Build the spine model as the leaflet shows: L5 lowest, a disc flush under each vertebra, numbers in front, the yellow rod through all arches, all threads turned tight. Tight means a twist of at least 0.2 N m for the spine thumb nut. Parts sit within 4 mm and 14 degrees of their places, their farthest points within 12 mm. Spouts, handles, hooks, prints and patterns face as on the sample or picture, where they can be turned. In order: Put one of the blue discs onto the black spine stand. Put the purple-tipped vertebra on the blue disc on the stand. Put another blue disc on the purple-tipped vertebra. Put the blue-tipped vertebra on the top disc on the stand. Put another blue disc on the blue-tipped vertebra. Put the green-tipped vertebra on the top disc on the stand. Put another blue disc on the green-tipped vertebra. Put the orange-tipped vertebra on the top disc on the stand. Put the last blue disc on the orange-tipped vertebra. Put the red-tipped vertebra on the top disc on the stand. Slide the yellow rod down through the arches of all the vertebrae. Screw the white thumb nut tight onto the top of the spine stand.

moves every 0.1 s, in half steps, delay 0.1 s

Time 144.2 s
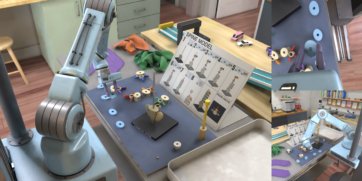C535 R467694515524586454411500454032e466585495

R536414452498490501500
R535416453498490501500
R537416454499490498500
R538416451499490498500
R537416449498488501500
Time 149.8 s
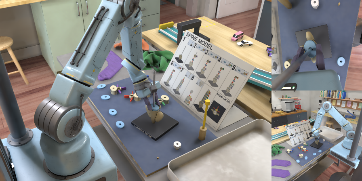C535 R512689481535586462427499431041e487569471

hold
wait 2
R499498498
R496498500
R482492513
R466484528500502500500
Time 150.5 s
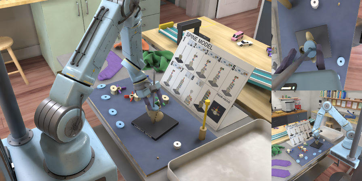C535 R512689481535586462427499431060e487569471

R441478534500512500500
R422478534500526500500
R413488527500544500500
R419502524500560500500
R433514544498568501500
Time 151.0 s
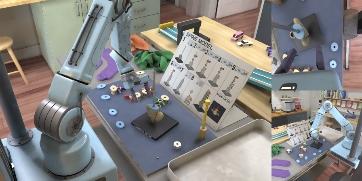C535 R495684489528586456416500447060e480568474

R442522571499570503500
R451526589501570502500
R457526599500570500500
R461526601500568500500
R464526602501570502500
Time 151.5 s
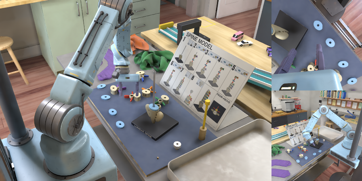C535 R480689508496586448400500509060e481581485

R467526600501570502500
R470526600500570500500
R471526598500568500500
R471526595502568499500
R475526593502568499500
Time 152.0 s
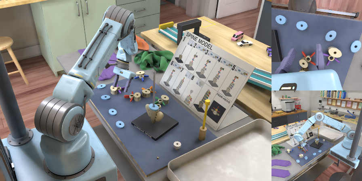C535 R470696536465585461426501568060e482598495

R477526589503564501500
R485520568503550501500
R492514545500534500500
R497506523500518500500
hold
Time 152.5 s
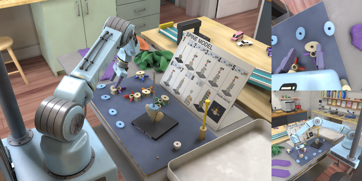C535 R465702556451585483469500595060e480609500

hold
hold
hold
R502514499502502499500
R503530501
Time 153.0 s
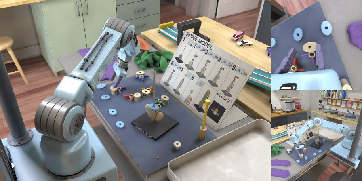C535 R465702557450586485471500596060e480609500

R503540501
R502538499
R499534498
R500528500
R500516500
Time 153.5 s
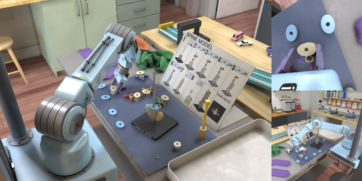C535 R465712557450586486472500596060e481616501

hold
R500500500
hold
R500500500500500500460
R500498500500500500460e506502499
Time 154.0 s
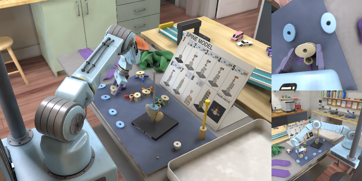C535 R465713557450586486472500596060e481617502

R500500500500500500460
R500502500500500500460
R500502500500500500490
R500500500500500500490
R500500500500500500490
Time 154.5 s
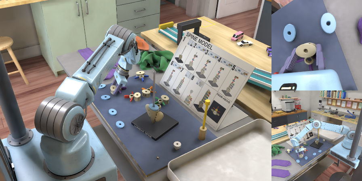C535 R465713557450586486472500596050e482618501

hold
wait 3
R502482499
R504462495
R516440481500496500500
R531430462500490500500
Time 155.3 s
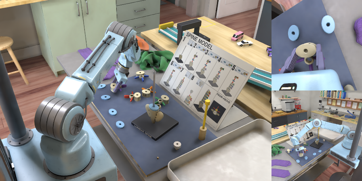C535 R466708556451586486472500596050e482614500

R541424449500488500500
R543422443500486500500
R544422442500486500500
R546424441497486499500
R547424443497486499500
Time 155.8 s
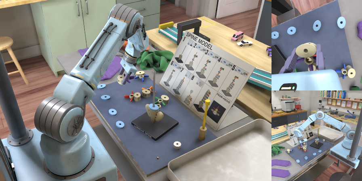C535 R477687542453586481461499592050e487594490

R547422443498486501500
R546424441500486500500
R546426441500486500500
R547424438498486501500
R548424437498486501500
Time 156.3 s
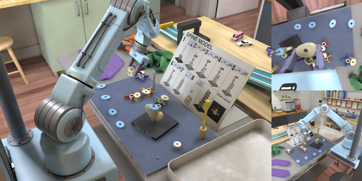C535 R490666526456586474449499586050e491578477

R549426439500484500500
R549430439500484500500
R552432435500486500500
R553436433500486500500
R554444432497486499500
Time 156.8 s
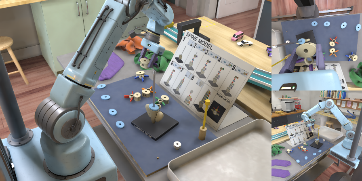C535 R504647509459586469438499579050e491565462

R554454434497486499500
R543474448500490500500
R531490462500492500500
R517498482
hold
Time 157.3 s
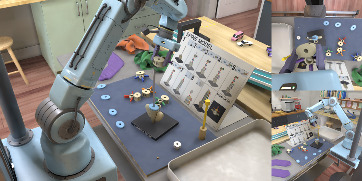C535 R515639494463586464431500572050e492559453

hold
hold
R500500500
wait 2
R486502485
R472506473500498500500
R472508473
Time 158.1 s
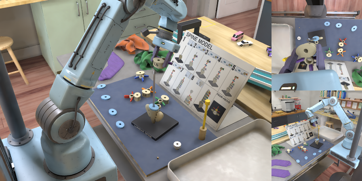C535 R513639492463586464430500572050e492558451

R482512483500498500500
R492516491
R496520498
R500540500e519514507
R500562500e527524514
